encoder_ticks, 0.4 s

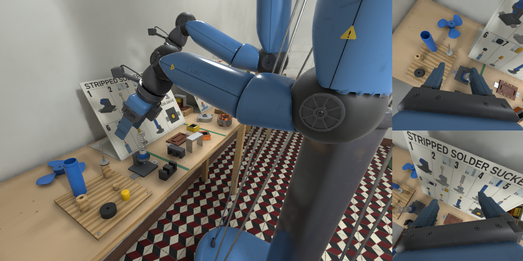R joints 25 -16 131 12 -82 150, 423 -327 269, 58 -4 -82, 8 -99 11, 94. L joints -43 -7 106 -17 -68 -150, 435 -33 178, 56 -15 -81, -26 -96 0, 60. Torso joints 845. Base. Camera 234 444 413, 2 -90 -44, -100 -3 2
2335,1863,3542,2185,1117,3758,94,1559,1973,3254,1857,1274,338,60,845,0,0,2048

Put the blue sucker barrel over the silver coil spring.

2335,1864,3541,2185,1117,3758,94,1648,2091,3165,1899,1118,370,60,845,0,0,2048
